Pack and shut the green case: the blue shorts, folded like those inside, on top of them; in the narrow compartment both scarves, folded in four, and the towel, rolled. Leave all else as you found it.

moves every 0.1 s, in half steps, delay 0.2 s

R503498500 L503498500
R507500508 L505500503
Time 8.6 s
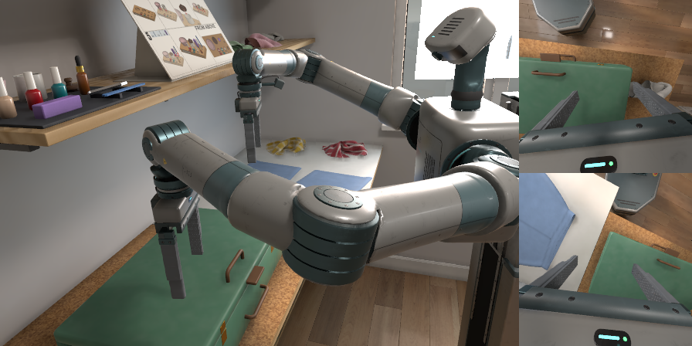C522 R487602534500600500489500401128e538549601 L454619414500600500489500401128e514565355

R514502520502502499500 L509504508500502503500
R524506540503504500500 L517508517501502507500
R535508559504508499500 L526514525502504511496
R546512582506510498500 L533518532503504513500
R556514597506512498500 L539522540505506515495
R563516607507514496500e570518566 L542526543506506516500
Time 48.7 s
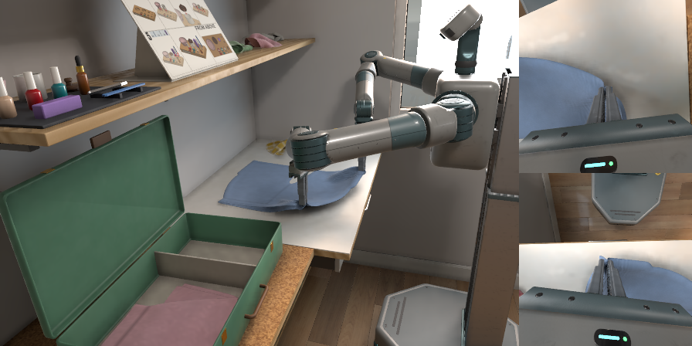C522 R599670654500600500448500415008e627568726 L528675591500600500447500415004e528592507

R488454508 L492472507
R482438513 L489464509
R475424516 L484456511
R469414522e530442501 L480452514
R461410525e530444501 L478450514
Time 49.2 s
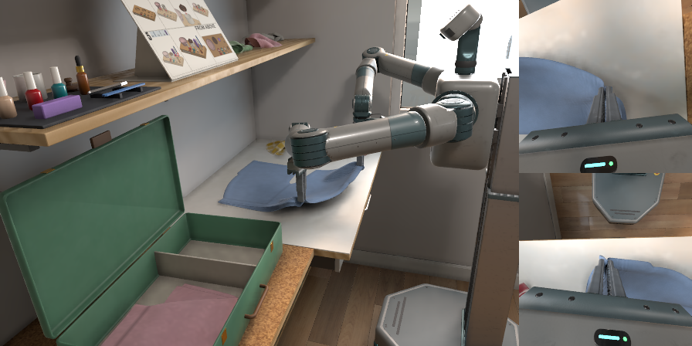C522 R597663655500600500448500415008e629564726 L527671592500600500447500415004e527591508

R458412528e528448499 L478450514
R454414529e524454498 L476452515
R449420533e519462497 L476458515
R443422535e513470497 L475460516
R440426538e509472495 L473462518
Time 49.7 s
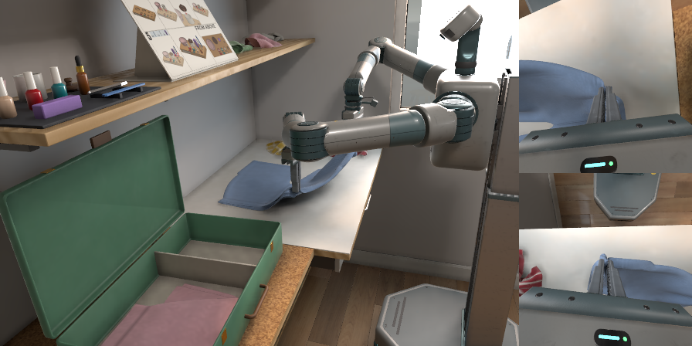C522 R589647660500600500448500415008e635553726 L522662595500600500447500415004e527586510

R436430542 L473466518
R433436544 L472466519
R428442546 L470468520
R427446547 L469468522
R425450548e479492484 L466472521
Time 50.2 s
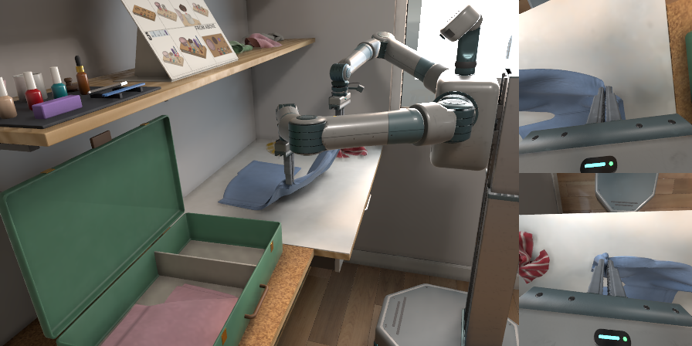C522 R576633668500600500448500415008e637547725 L516655598500600500447500415004e526583513

R424456549e473494481 L464472523e495484534
R427462547e470496481 L466474521e497484534
R433468542e469500482 L469476519
R446476536e471504485 L475482516
R460484527e478502487 L481486511
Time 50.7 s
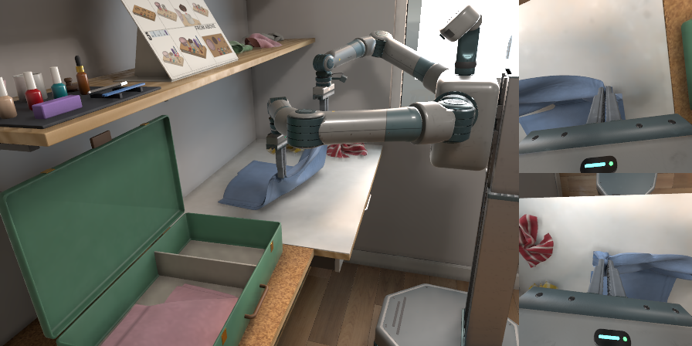C522 R561624678500600499448500415008e633546722 L509650603500600500447500415004e526580519

R477490517e485504492 L488492508
hold
R497496503
hold
hold
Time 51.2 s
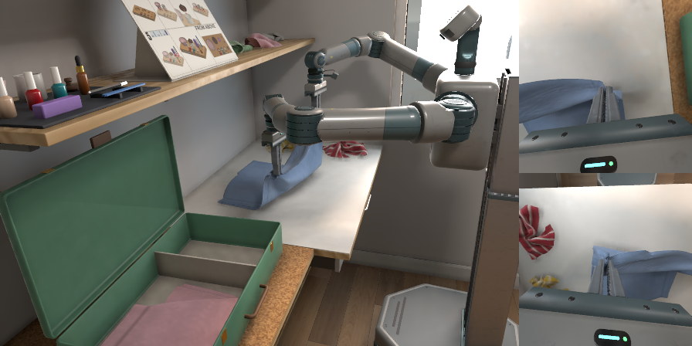C522 R554622682500600500448500415008e630546720 L506648605500600500447500415004e525578522

R502498499
hold
hold
B501500500
B503500500
B504500500
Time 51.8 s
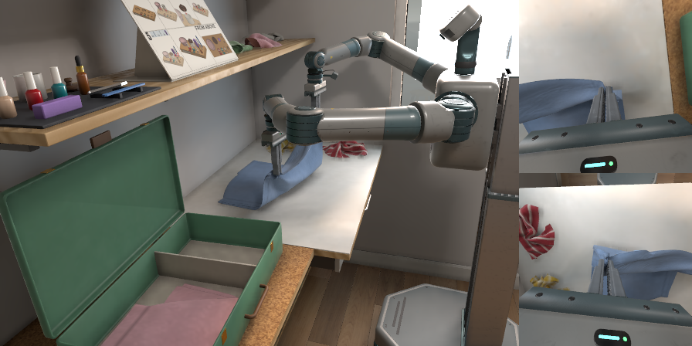C522 R554622682500600500448500415008e630546720 L506648605500600500447500415004e525578522

B505500500
B505500500
B506499500
B507499500
B508499500
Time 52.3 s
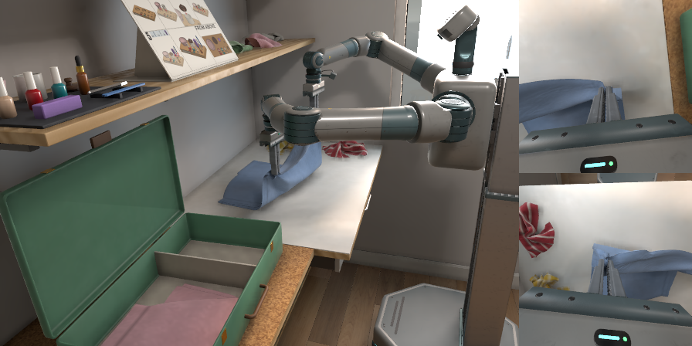C522 R552622683500600500448500415008e628546721 L504649606500600500447500415004e524578523

B508499500
B509499500
B510499501
B511499501
B510499500
